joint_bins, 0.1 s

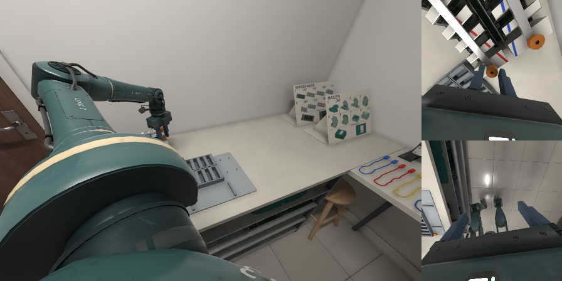R joints 114 37 -90 107 -68 98 -108, 398 -124 313, 0 0 -100, 0 -100 0, 110. L joints 34 111 -64 79 -67 67 84, 235 687 136, 0 0 -100, 91 42 0, 31. Torso joints 395. Base. Head 54 36. Camera 81 71 539, 48 65 -59, 81 -59 0

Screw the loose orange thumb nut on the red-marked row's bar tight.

128 128 128 128 128 128 128 255 130 128 127 128 127 129 170 72 128 128 128 128 128 128
